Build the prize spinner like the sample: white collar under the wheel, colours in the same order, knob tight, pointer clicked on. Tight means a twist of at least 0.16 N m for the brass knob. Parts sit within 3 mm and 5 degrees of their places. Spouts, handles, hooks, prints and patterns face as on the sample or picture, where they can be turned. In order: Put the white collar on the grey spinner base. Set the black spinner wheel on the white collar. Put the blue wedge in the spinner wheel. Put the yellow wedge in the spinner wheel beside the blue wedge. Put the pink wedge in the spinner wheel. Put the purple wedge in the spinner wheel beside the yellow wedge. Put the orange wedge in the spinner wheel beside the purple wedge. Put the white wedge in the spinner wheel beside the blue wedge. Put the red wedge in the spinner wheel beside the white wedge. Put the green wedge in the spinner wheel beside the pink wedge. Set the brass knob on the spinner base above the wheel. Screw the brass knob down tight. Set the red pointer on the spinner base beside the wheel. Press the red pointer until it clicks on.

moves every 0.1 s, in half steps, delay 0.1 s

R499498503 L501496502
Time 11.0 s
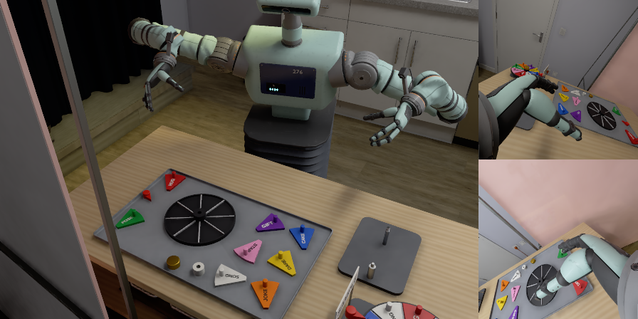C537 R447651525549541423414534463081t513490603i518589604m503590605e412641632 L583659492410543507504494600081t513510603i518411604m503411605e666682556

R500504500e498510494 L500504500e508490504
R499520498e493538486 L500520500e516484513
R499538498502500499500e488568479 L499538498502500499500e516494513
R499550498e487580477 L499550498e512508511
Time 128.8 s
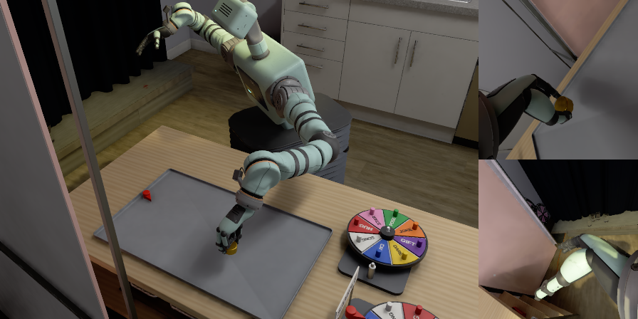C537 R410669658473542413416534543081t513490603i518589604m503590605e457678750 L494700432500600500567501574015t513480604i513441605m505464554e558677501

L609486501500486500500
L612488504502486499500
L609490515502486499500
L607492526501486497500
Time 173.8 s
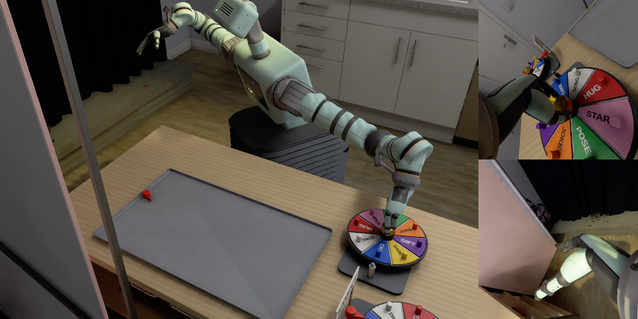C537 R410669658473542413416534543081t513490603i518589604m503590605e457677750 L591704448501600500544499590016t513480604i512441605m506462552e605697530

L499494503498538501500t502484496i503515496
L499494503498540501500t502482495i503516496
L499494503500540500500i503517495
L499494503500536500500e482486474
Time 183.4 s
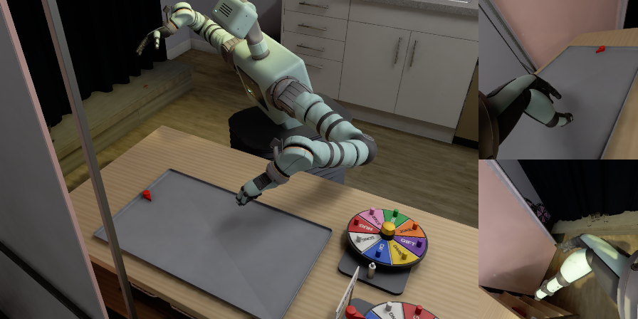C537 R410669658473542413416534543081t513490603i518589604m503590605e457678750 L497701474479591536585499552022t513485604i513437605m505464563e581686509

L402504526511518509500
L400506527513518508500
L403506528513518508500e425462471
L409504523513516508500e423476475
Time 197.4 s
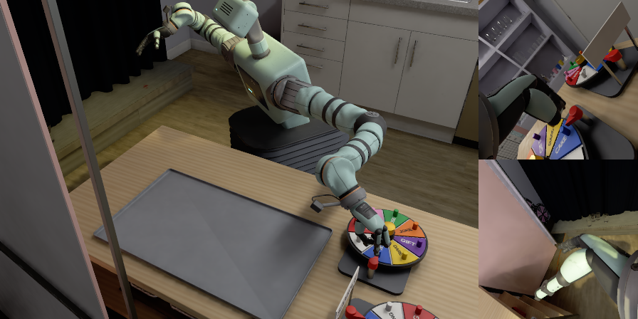C537 R410669658473542413416534543081t513490603i518589604m503590605e457678750 L575697423521595475440533573000t519461569i514457605m505463564e591672515

L516502506t499501499
L528510512t499501499
L531522513i500501500
L525532512
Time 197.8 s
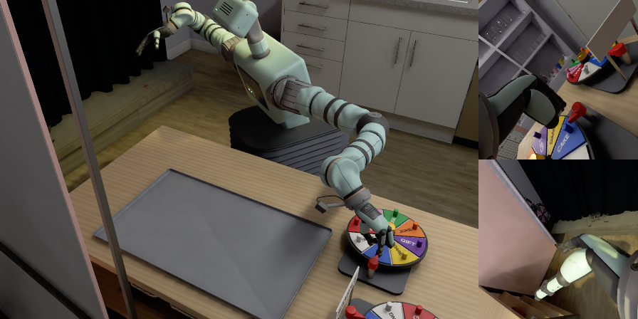C537 R410669658473542413416534543081t513490603i518589604m503590605e457678750 L579699424521595475440533573000t518462568i514459605m505464563e593673517

L514530507
L505524504
L498512508
L496500512
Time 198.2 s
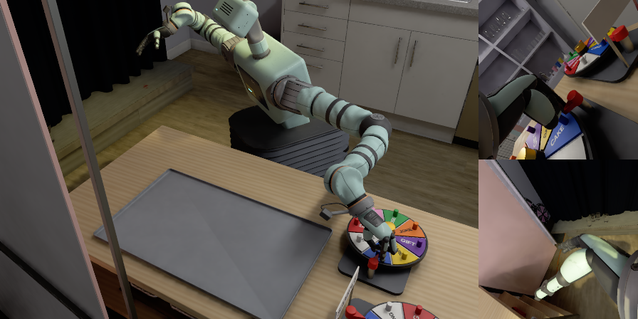C537 R410669658473542413416534543081t513490603i518589604m503590605e457678750 L581706426521595475440533573000t518463568i515460604m505464563e596676519

L498496511
L498496508
L499488503
L502478499
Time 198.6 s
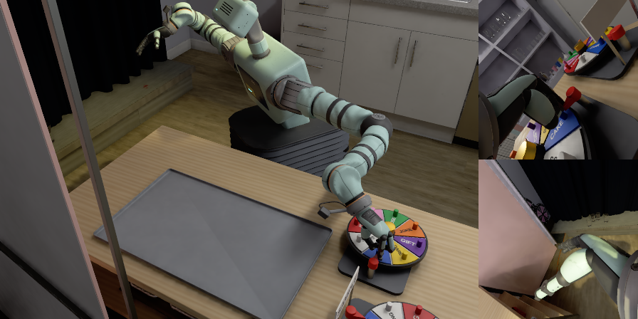C537 R410669658473542413416534543081t513490603i518589604m503590605e457678750 L581706427521595475440533573000t518463568i515460604m505464563e597676519

L499468496
L494458495
L484466491
L477482487498500501500
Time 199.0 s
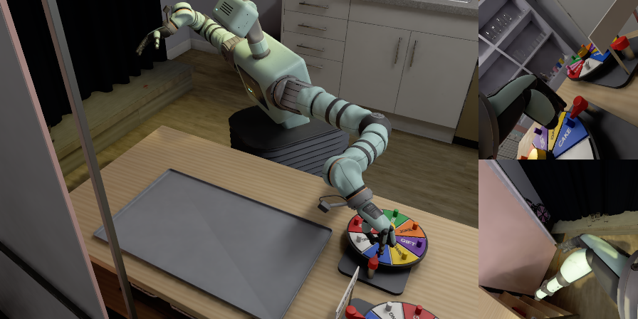C537 R410669658473542413416534543081t513490603i518589604m503590605e457678750 L579699425521595475440532573000t518463568i515460604m505464563e594674517

L479492487
L484494491
hold
hold
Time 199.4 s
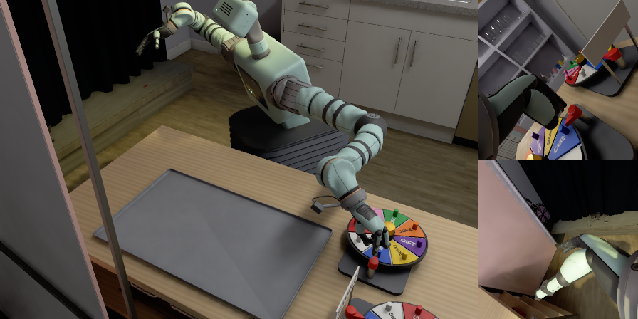C537 R410669658473542413416534543081t513490603i518589604m503590605e457678750 L575698423520595475440532573000t518463568i515460604m505464563e591673515

hold
L501506502e497492499
L501514502
L501514502
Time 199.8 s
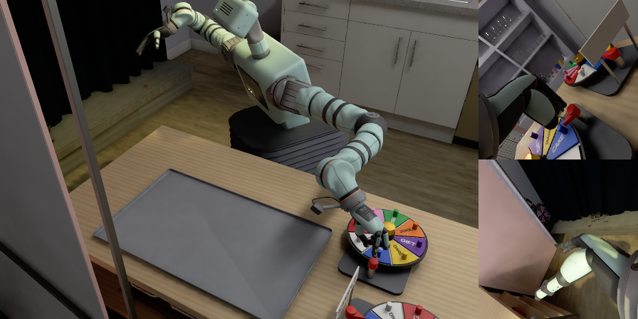C537 R410669658473542413416534543081t513490603i518589604m503590605e457678750 L575700423521595475440533573000t518463568i515460604m505464563e591673515

L502510503
L502508503
L501508502
L501510502
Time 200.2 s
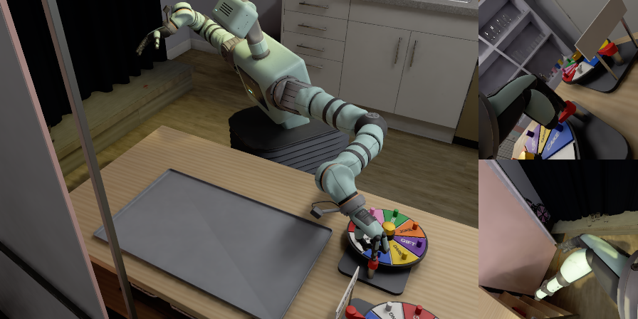C537 R410669658473542413416534543081t513490603i518589604m503590605e457678750 L575702423521594475440533573000t518463568i514460604m505464563e591673516

L501516502502500499500
L502520499
L503522498i500501500
L505524497
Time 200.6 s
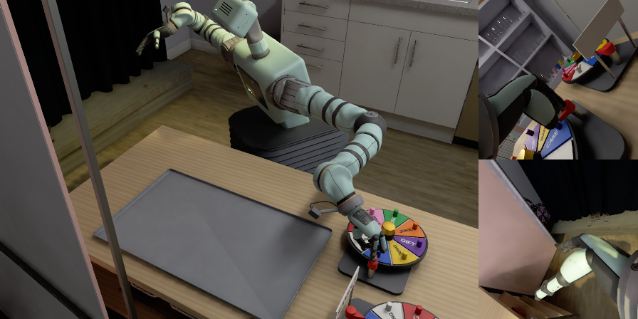C537 R409669659473541413416534543081t513490603i518589604m503590605e457678750 L574703424521594474440534572000t518463568i514457605m505464563e591673515

L507526495i500503499
Li501504499
L510526493504500502500i501505498
Li501506498
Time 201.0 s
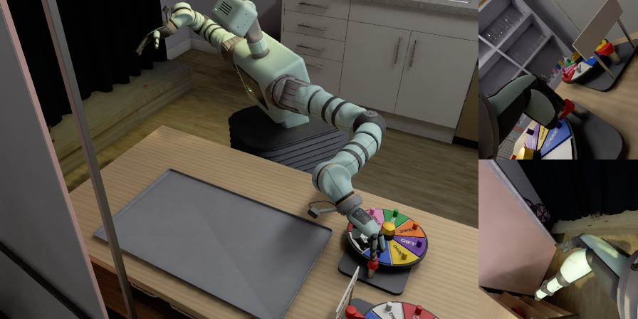C537 R409670660473541413416534543081t513490603i518589604m503590605e457678750 L574703424521594473440534572000t518463568i514455606m505464563e591673515

Li501507498
L508524494i501506498
L508510494
L508488494i501508497
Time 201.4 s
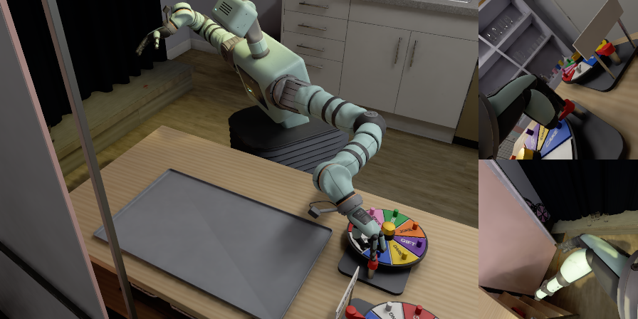C537 R409670659473541413416534543081t513490603i518589604m503590605e457678750 L574703424521594473440534572000t518463568i514457605m505464563e591673515

L505462504502500506500i501507498
L501436519498502511500
L498434533495504521500i499497501
L499444542493504529500i500498501e531510525
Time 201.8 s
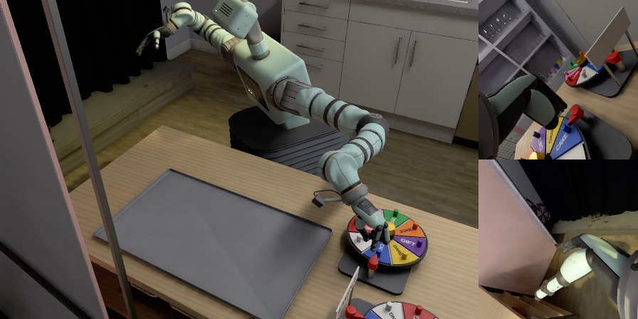C537 R410669658473542413416534543081t513490603i518589604m503590605e457678750 L575693426512595473438529573000t518463568i515464603m505464563e594675518

L498454547493504532500i499497501
L497462553493504532500i500498501
L497468556492504534500
L495470557492504534500
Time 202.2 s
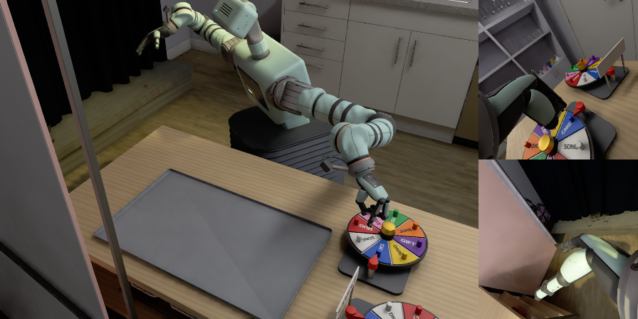C537 R410669658473542413416534543081t513490603i518589604m503590605e457678750 L573684437487593467435518574000t518463568i515461604m505464563e603679525

L495472557494504533500
L495472557494504533500
L496474554494504531500
L495476549495504528500
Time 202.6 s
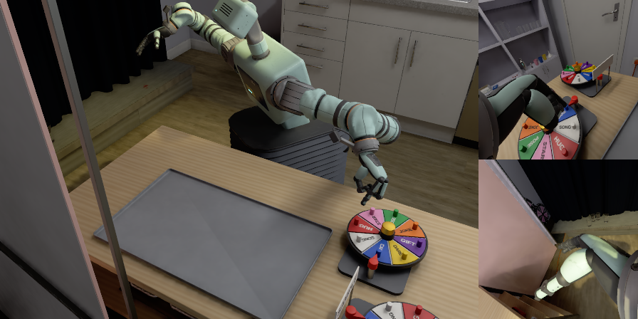C537 R410669658473542413416534543081t513490603i518589604m503590605e457678750 L571678449465586462434506575000t518463568i515460605m505464563e609685533

L495480542495504525500
L496482537495504521500
L496484534497502514500
L496484529500502507500
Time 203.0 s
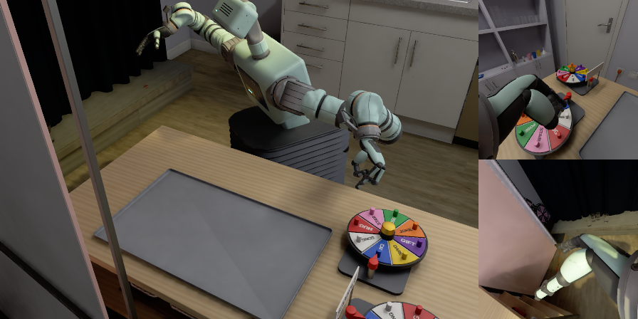C537 R410669658473542413416534543081t513490603i518589604m503590605e457678750 L570675457451578460436499576000t518463568i515460605m505464563e612688538

L498488518
hold
hold
hold
hold
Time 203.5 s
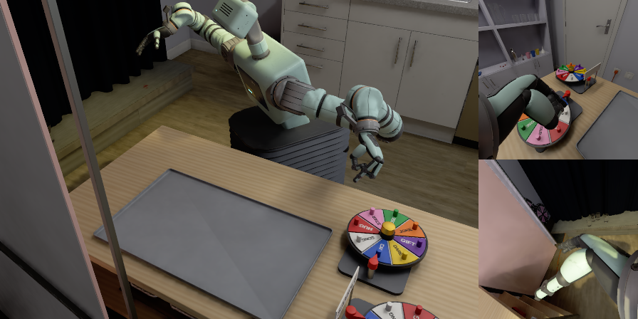C537 R410669658473542413416534543081t513490603i518589604m503590605e457678750 L569673459450577461436498577000t518463568i515460605m505464563e613687539

hold
L503498501
hold
hold
L501498502
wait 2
Lt500500506i499492502m500500503
Lt498507525i499477504m499498517
Lt496528536i501461502m498481535
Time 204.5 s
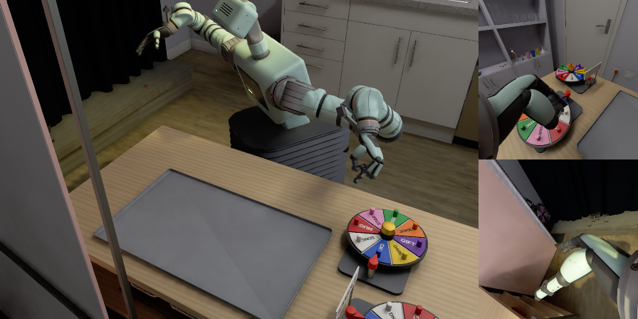C537 R410669658473542413416534543081t513490603i518589604m503590605e457678750 L569674459450577461436498577000t517463574i514454606m505464567e613687539

Lt496543530i502460499m498454538
Lt497540515i504473497m499454526
Lt499526502i503486497
Lt499512498i502492498m500484500
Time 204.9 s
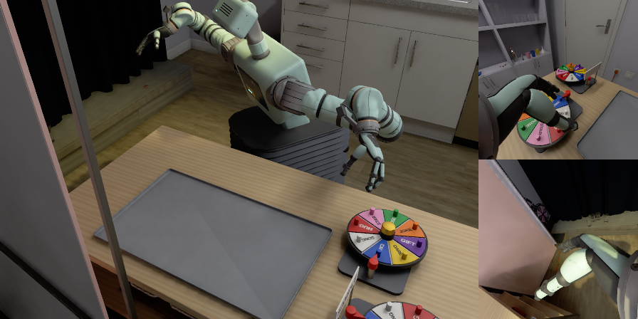C537 R410669658473542413416534543081t513490603i518589604m503590605e457678750 L569674459450577461436498577075t513505605i517415606m503420605e613687539

Lm500491500
Lt500503499
hold
hold
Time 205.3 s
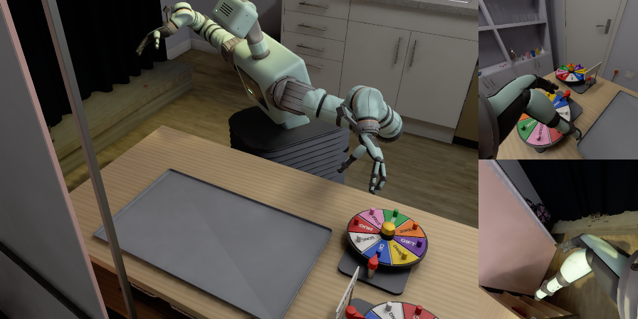C537 R410669658473542413416534543081t513490603i518589604m503590605e457678750 L569674459450577461436498577081t513510603i518412605m503411605e613687539

hold
hold
hold
hold
